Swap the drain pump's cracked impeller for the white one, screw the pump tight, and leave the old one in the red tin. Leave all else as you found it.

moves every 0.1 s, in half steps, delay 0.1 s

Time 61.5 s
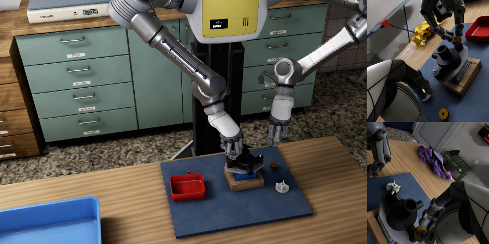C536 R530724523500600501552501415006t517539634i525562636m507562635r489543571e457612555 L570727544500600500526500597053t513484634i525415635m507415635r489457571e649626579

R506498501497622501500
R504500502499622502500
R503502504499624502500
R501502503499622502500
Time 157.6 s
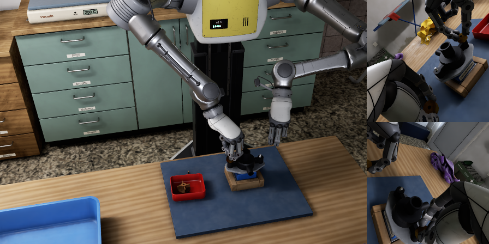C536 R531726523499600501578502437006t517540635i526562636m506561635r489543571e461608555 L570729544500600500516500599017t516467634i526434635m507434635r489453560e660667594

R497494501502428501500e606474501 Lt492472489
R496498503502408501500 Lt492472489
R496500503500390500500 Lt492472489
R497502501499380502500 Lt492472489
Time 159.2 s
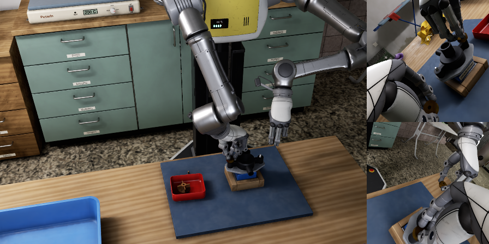C536 R531726522500600501585500552005t517540635i525560635m506561635r489543571e494608554 L571729544500600500516500599017t516468634i526434635m508434635r489453560e660667594

R496510498498624499500i501504501m501502500 Lt492472489
R496510500500618500500t500501499i501505502m501502501 Lt492472489
R497510501500608500500i501506502 Lt492472489
R497512505502598501500t500502499i501507502m500501501 Lt492472489
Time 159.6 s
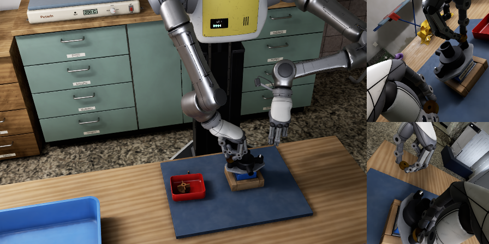C536 R531726522500600500596499473006t516538635i525558634m507562635r489543571e481600555 L570729544500600500516500599017t516467634i526434635m508434635r489453560e660667594

R494510508504596500500t501504499i500502500e361604499 Lt492472489
R494508508501598498500t501504499i500499500m499500500e410606497 Lt492472489
R500506504498606499500i499497499m499498499e474588490 Lt492472489
R505506504498616499500m499497499 Lt492472489
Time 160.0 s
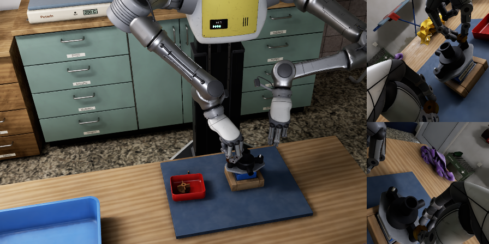C536 R530727522499600501555501417009t517540634i526564636m507564636r489543571e456615555 L570729544500600500516500599017t516467634i526434635m508434635r489453560e660668594

R505506504498622499500 Lt492472489m499510496
R503506504497624501500i500499500m500497499e588550478 Lt492472489
R503506504499624502500i500499500m500496499 Lt492472490
R505506504499624502500 Lt492472490
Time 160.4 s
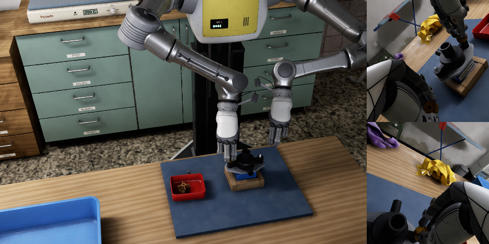C536 R530727521501600501473501404008t517538634i525561635m506564636r489543571e466626551 L570729544500600500516500599017t516467634i526434635m508434635r489453560e660667594

R502506505499598502500t500503500 Lt492472490
R502506505499550502500i500501501m500494498 Lt492473490
Rm500493497 Lt492473490i497516494m499509496
Ri500501500m500492497 Lt492473490
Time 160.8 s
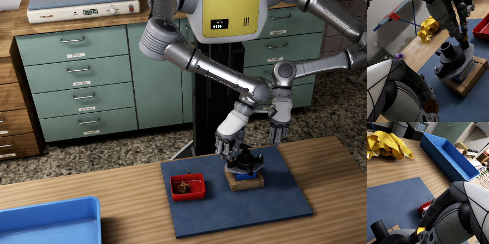C536 R531726521500600499420500440008t517539634i525561635m507565637r489543571e478634550 L570729544500600500516500599017t516468634i526435635m508434635r489453560e660667594

Lt492473490
Rm499491496 Lt492474490
R502504505t500499500i500503500m499493496 Lt492473490
R501494507t499495500i500506500m499496496 Lt492473490
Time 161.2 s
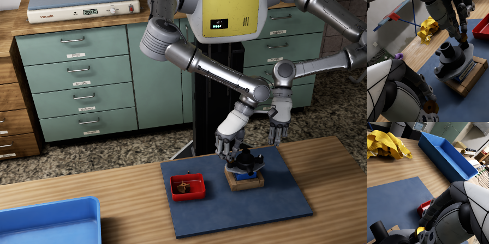C536 R531726522500600499419500441008t517539634i525562635m507565637r489543571e478634550 L570729544500600500516500599017t516468634i526434635m507434635r489453560e660667594

R501484507502488501500t498490500i500509500m499501496 Lt492472490m500510496
R502476505500444500500t498486500i500510501m500505497 Lt492473490
R498478504500404500500t499492500m500509501 Lt492473490
R496486505501386498500i500504500m500508502 Lt492473490m499509496
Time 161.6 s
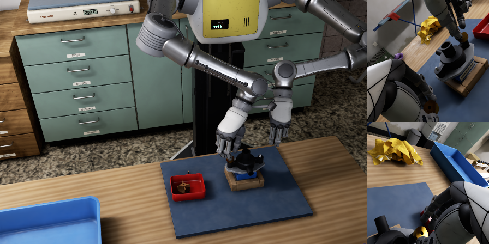C536 R532724522500600500438500422025t515528634i525572636m507568633r489543571e476630550 L571730544500600500516500599017t516468634i526434635m508434635r489453560e660667594

R494496504501384498500m500504502 Lt492473490
R496498503501384498500m500502501 Lt492473490
R497498501500384500500e424466524 Lt492473490
R496498503501382498500 Lt492473490
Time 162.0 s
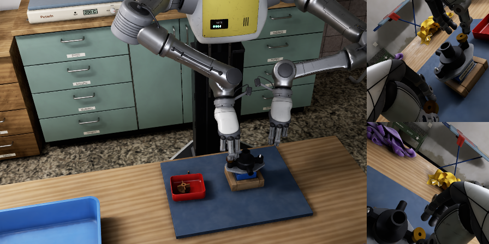C536 R531723522499600501517501401031t515527634i525574635m507574635r489543571e459621553 L570729544500600500516500599017t516468634i526434635m507434635r489453560e660667594

R496502503501396498500e487450514 Lt492473490
R498516499500440496500 Lt492473490
R501528498499480497500 Lt492473490
R499530502 Lt492473490
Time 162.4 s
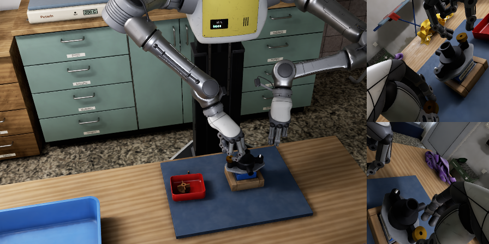C536 R531725522499600500569501428031t515527634i525574635m507574635r489543571e453613556 L570729544500600500516500599017t516468634i526434635m507434635r489453560e660667594

R499518502 Lt492473490
Lt492473490
Lt492473490
Lt492473490
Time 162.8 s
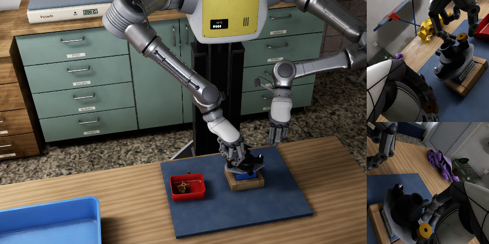C536 R531729522500600500569500428031t515527634i525574635m507574635r489543571e453617555 L570729544500600500516500599017t516468634i526434635m507434635r489453560e660667594

Lt492473490
Lt492473490
Lt492473490
R498498504 Lt492473490
Lt492473490
Lt492473490
Lt492473490
Lt492473490
Rt500502500 Lt492473490
R500500504t501505500i500496500m500496500 Lt492473490
Rt501506500i500495500 Lt492473490
R500500504t501505500i500495500m500495500 Lt492473490
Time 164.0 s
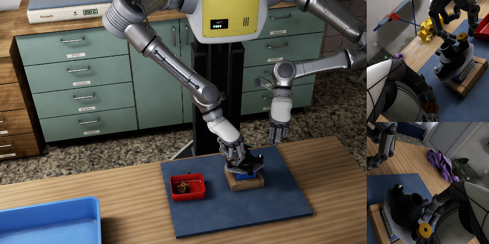C536 R531729522500600500569500428029t515529634i525574635m507573635r489543571e453618555 L570729544500600500516500599017t516468634i526434635m507434635r489453560e660667594

Rt500502500i500495500m500495500 Lt492473490
R500500504501528498500t500499500i500495500m500498500 Lt492473490
R500500504500566500500t501510497i500496498m500496498 Lt492473490
R498500504500588500500t503525491i499491496m500490495r500500497e511558490 Lt492473490
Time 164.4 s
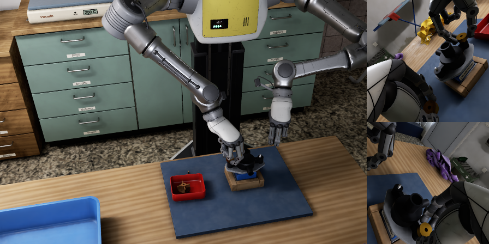C536 R531729523500600501564500423022t515531635i526568636m507569636r489543571e451620556 L570729544500600500516500599017t516468634i526434635m507434635r489453560e660667594

R499500502498594499500t504535485i497485494m499483492 Lt492473490
R502498501497570501500t504534485i497484494m499483492r500500497 Lt492473490
Rt504533485r500500497 Lt492473490
R499496502499508502500t503533485r500500497 Lt492473490
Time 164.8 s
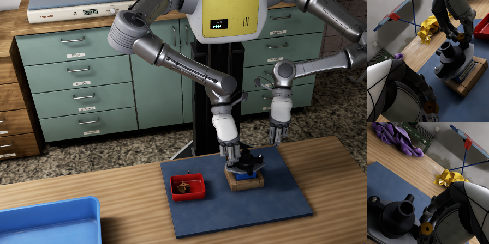C536 R531729523501600501510500401017t516535634i526566634m506569635r489543568e455630553 L570729544500600500516500599017t516468634i526434635m507434635r489453560e660667594

Rt503532486m500482492r500500497 Lt492473490m499510496
Rt503529488i498488496m500483493r500500497 Lt492473490
Rt501514496i499494498m500492497r500500499 Lt492473490
R497496501t500500499i499500500m499500500r500500502 Lt492473490
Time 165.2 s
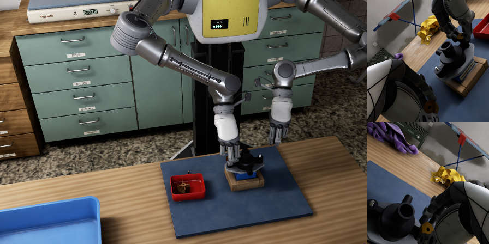C536 R531729523500600500507500400016t516535633i526565634m507570635r489543564e456630553 L570729544500600500516500599017t516468634i526434635m507434635r489453560e660667594

Rt500499500i499501500m499500500 Lt492473490
R497496501m499500500 Lt492473490
R497494501t500501500i500501500m500501500 Lt492473490
R497488501t500500499i500501499m500502499 Lt492473490
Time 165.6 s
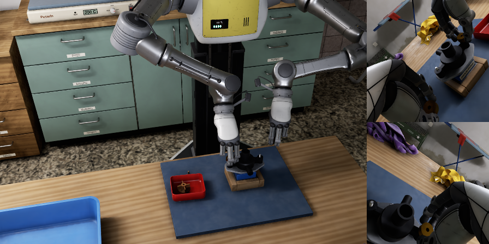C536 R531729523500600500507500400021t516532634i526567635m506571636r489543566e456630553 L570729544500600500516500599017t516468634i526434635m507434635r489453560e660667594

R496474503t499495500i500506500m500506500r500500501 Lt492473490
R496460503500498500500t498490500i500511500m500509500r500500503 Lt492473490
R477452502500488500500t498487500i500514501m500511500r500500504 L487490490500488500500t492473490
R448450502500474500500t498488500i500513501m501511500 L474480470500470500500t492473490e452502462
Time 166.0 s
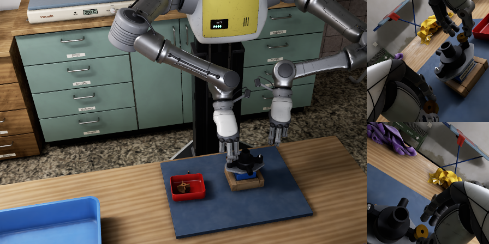C536 R530724523500600500507500400031t515528634i526573635m506577635r489543568e455626554 L570729544500600500516500599017t516468634i526434635m507434635r489453560e660667594

R422456501500468500500t498490500i500510500m501510500r500500502 L455470450501452498500t492473490e419508442
R410464499501466498500i500506500m500506500 L442462435501438498500t492473490e391510431
R407472500501466498500m500502500 L443462438500438500500t492473490e386510437
R411476502500466500500 L453466449498448499500t492473490e403504452
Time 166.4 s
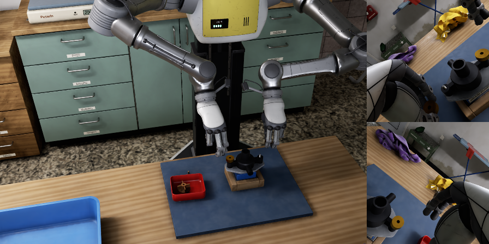C536 R517715522500600500528500404058t513514634i526588635m507589635r489543571e438617562 L563724534500600501484499599017t516468634i526434635m507434635r489453560e645669584

R424480502500472500500 L473476472498468499500t492473490
R442486501500478500500 L492488489t492473490
R468490502502486501500 Lt492474490i498515494m500509496
R488496503 L504500502498500499500t494481494i498511497m500506498
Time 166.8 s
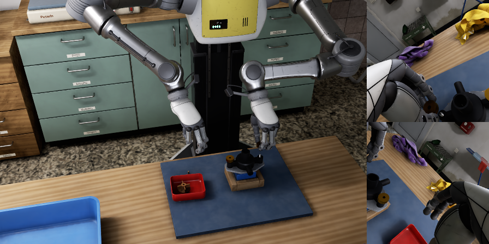C536 R500712522500600499547499412059t512513634i526588635m507589635r489543571e423610573 L556720527500600501460499592017t516468634i526434635m507434635r489453560e632670577

Lt494481494
Lt494481494
Lt494482494i498511496m500506497
L499508502t494482494
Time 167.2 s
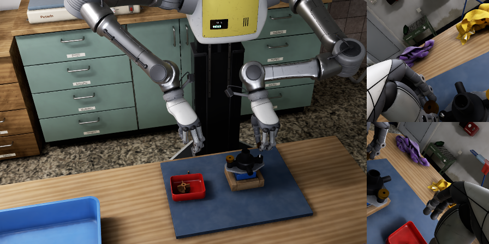C536 R498711522500600500550500413059t512513634i526588635m507589635r489543571e422609574 L556720527500600500460500592018t516468634i526434636m507434635r489453560e631670577

L500526500t494482494
L500530500t494481494
L500524500500500500500t494480494i498511496m500507497
L501516503t494480494
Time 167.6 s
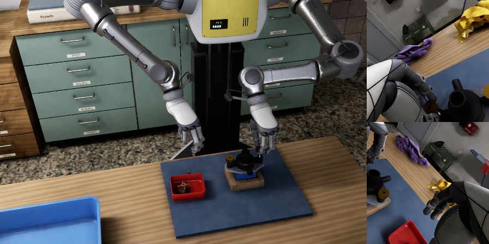C536 R498711522500600500550500413059t512513634i526588635m507589635r489543571e422609574 L556724526500600500460500592017t516468634i526434635m507434635r489453560e631672578

L503512504t494479493
L503508504t495479493
L501508503t495479493
Lt495477492i497512495
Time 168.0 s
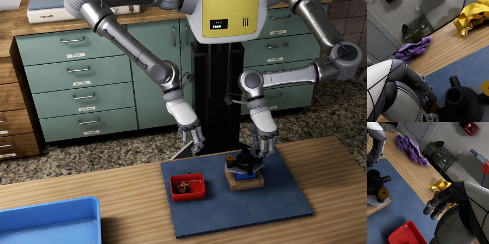C536 R498711522500600500550500413059t512513634i526588635m507589635r489543571e422609574 L556727527500600500460500592017t516468634i526434635m508434635r489453560e630674578

Lt496474491i497514495m499509497
L499498502t496471489i497515494m499511496
Lt497470489
Lt496471489m499511495
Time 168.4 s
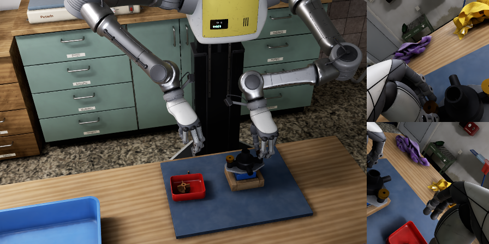C536 R498711522500600500550500413059t512513634i526588635m507589635r489543571e422609574 L556728527500600500460500592017t516467634i526435635m507434635r489453560e630674579

L499496502500522500500t496471489e520482500
L499496502500554500500t496472489
L499496502499574502500t496473490i497514495
L501496503499580502500t496474491m500510496e566460516
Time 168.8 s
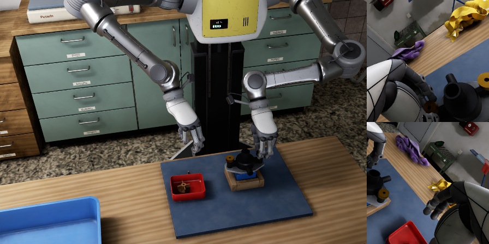C536 R498711522500600500550500413059t512513634i526588635m507589635r489543571e422609574 L556728527501600500477500597017t516467634i526435635m507434635r489453560e635671579

L501496503501580503500t495476491i497513495m500509496
L501496503502578501500t496475491
L501496503499556502500t495475491
R501498503 Lt495476491
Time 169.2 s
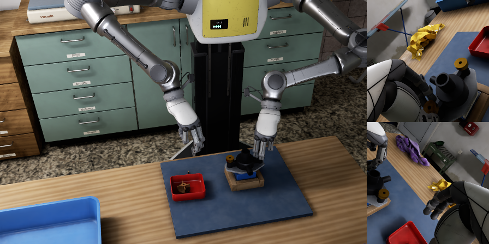C536 R498711522500600500550500413059t512513634i526588635m507589635r489543571e422609574 L556729527501600500534499594017t516467634i526434635m507434635r489453560e647663582

Lt495476491i498513495m499508496
Lt495477492m499508497
L499496502500500500500t496477492
Lt498490497i499505498m500504498
L501494503t500501500i499500500m501500500
Li500499500m501499500
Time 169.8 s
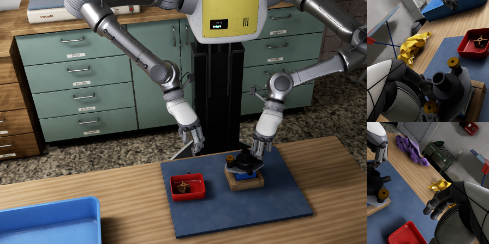C536 R498711522500600500550500413059t512513634i526588635m507589635r489543571e422609574 L556728527500600500544500590017t516468634i526434635m507434635r489453560e649661583

hold
L501492503t500500499i500499500m500499500
L501488503t500501500i500498500m500498500e498484495
L501480503t499504500i499496500m500496499e499478493
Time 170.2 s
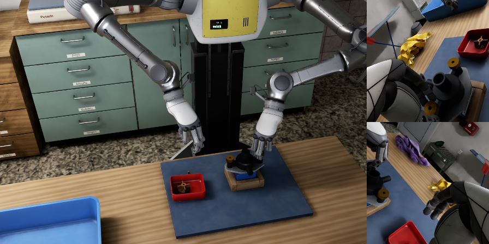C536 R498711522500600500550500413059t512513634i526588635m507589635r489543571e422609574 L556728527500600500544500590022t515470634i526432635m508431635r489453560e649661583

L501472503i500497500e499478493
L501478503t500501500i500497500r500502504e502486496
L502488501i500498500m499499500r500501505e497492496
Lm499499501r500501506e498500499
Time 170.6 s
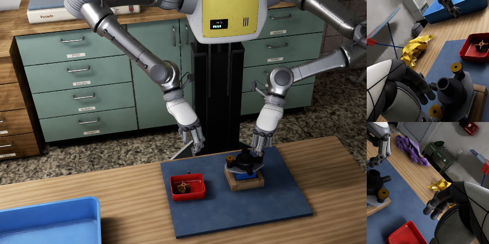C536 R498711522500600500550500413059t512513634i526588635m507589635r489543571e422609574 L556723527500600500544500590029t515473634i526429635m508428635r489453561e649656582

Lr500501506
Lr500501505
L501498503r500502504
hold
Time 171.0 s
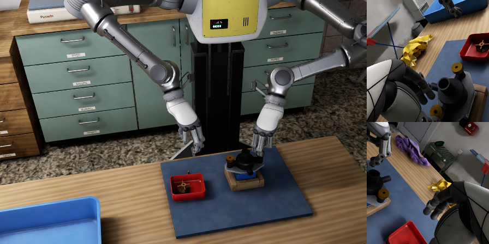C536 R498711522500600500550500413059t512513634i526588635m507589635r489543571e422609574 L556723526500600500544500590029t515472634i526427635m507427635r489455569e649656582

L502498505
Lr500500501
hold
hold
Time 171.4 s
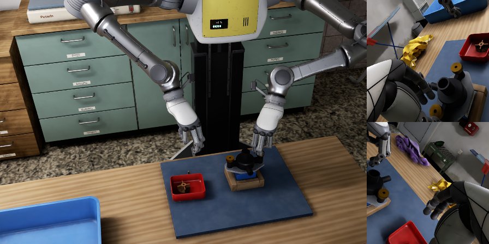C536 R498711522500600500550500413059t512513634i526588635m507589635r489543571e422609574 L556723527500600500544500590029t515472634i526427635m507427635r489457571e649656582

L502500501502466501500t500498500i500502500m500503500
L502500501502430501500t501495500i500505500m500506500
L498500504500414500500t501492500i500508500m500509500e441548481
L496500503498412499500t501491500i500504500m500506499
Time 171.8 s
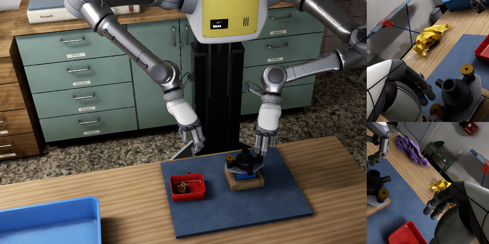C536 R498711522500600500550500413059t512513634i526588635m507589635r489543571e422609574 L556723527499600501514499599022t515469634i526430635m507431636r489456571e646661581

L497500501498410499500t500497500i500505500m500506500e421538476
L499498502499410497500t500497500i500504500
L501500503501412498500i500502500m500501500e413528479
L501500503501412498500t501487496i499506498m500505497r500500498e418496472
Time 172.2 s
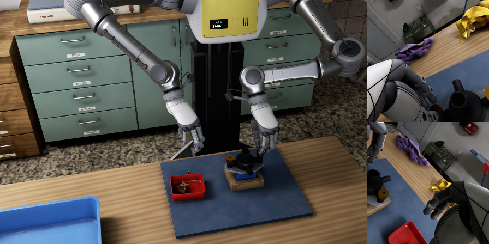C536 R498711522500600500550500413059t512513634i526588635m507589635r489543571e422609574 L556724527499600500452499588010t516463634i526437635m507438636r489456571e631669577

L499498502499410497500t500499500i500501500m500501500r500501500e420460462
L499498502499418497500t500496499i499502499m500503499r500500499e429446464
L501506503501448498500t500490496i499505498m499506498r500499498e453462478
L502512501501488498500t499502500i500499500m500499500r500500501e482468487
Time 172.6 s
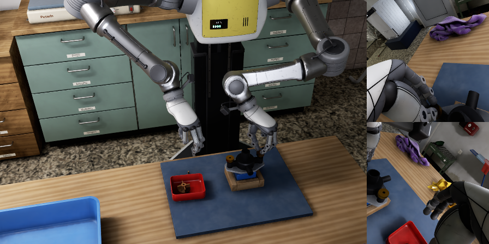C536 R498711522500600500550500413059t512513634i526588635m507589635r489543571e422609574 L556724527499600500411499545001t517458633i525440634m507440634r489457571e616665571

L504510502501546498500t500497499i500502500m500501500r500500499e526456492
L503506504500594500500t499497500r500500497e566444500
L505506504500618500500t500491497i500503499m500504498r500500497
L505506504502626501500t500490497i500503499r500500497e598454522
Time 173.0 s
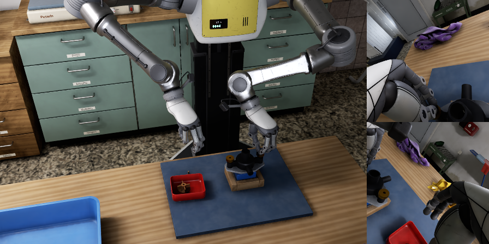C536 R498711522500600500550500413059t512513634i526588635m507589635r489543571e423609574 L556725526500600499436500577000t518454632i525443634m507443634r489456568e621655569

L503506504502626501500t500495498i500502499m500501499r500500497
L502506505502624501500t499499500i500500501m500499501e588460533
L504506506500626500500t499501500i500499501m500497501r500499497e574454531
L504506506500626500500t499503501i500498501m500497501r500499497e550436521
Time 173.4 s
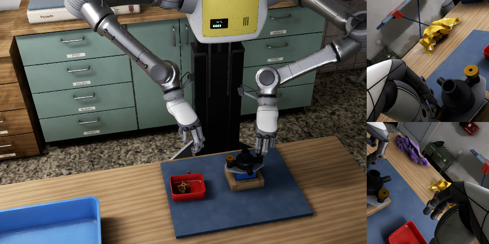C536 R498711522500600500550500413059t512513634i526588635m507589635r489543571e422609574 L556725526501600501520499598000t518453632i525443634m507443633r489456565e640645574

L504508506502620501500t499503501m500497501r500499498
L504510506501616503500t499503501i501498501r500499501e449384478
L503510504501610503500t499501501m500500501r500500502e381358461
L503508499499604502500t499499500i500499501m500501500r500500501e343386459
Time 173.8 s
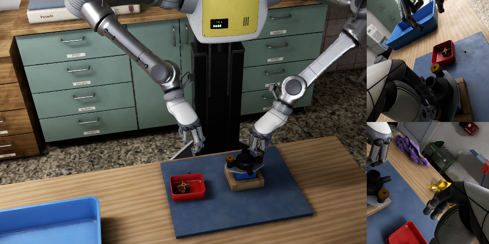C536 R498711522500600500550500413059t512513634i526588635m507589635r489543571e422609574 L556726527500600500588500548000t518455632i525442634m507441634r489455563e641626575

L504504497497606501500t499500500r500500499e358456464
L505504498498616499500t499501500m500499500e405528471
L509506504502600496500t499502501i501498501e444558478
L513506506503554495500t499506502i501497501m500496501r500501506e473544487
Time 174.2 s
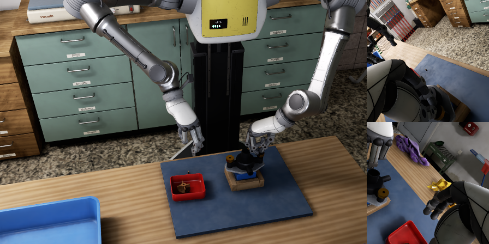C536 R498711522500600500550500413059t512513634i526588635m507589635r489543571e423609574 L555725526498600499596501472000t518455633i525441635m507441634r489455563e616613568

L510508507502516496500i501497501m500497501
Lr500501506
Lr500501504
Li501498500
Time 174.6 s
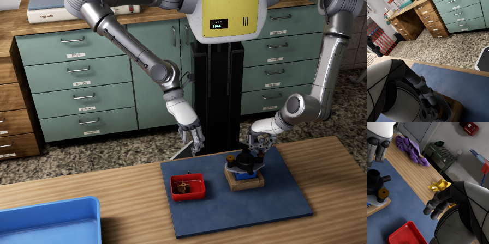C536 R498711522500600500550500413059t512513634i526588635m507589635r489543571e422609574 L556725526500600500591500459006t517460634i525439635m507438635r489456569e613617566

L503506504
L503496504i501498501
L503488504498492499500
L501486503498452499500
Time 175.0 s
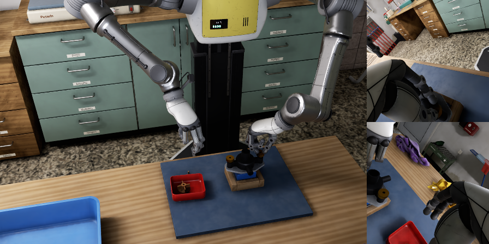C536 R498711522500600501550500413059t512513634i526588635m507589635r489543571e423609574 L556725526500600500591500460007t517461634i526437636m507438635r489457571e613617567

L500492504500406500500i499501499
L502496505499382502500i499502499
L504498506499378502500
L502498505500376500500e594560527
